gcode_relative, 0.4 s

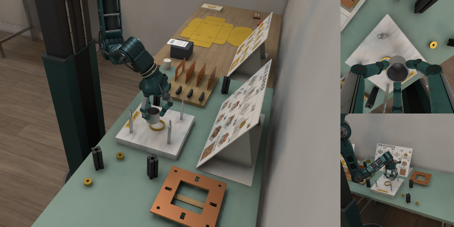R 334 -182 133, 1 -4 -100, -96 -30 1, 44, tips 0 -30 152, 27 15 152, -26 15 152. Base. Camera 626 -935 768, -23 75 -62, 94 33 5

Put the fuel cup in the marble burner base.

G91 G1 X-1.5 Y42.2 Z-38.9 A1.0 B0.3 C2.3 S29.0
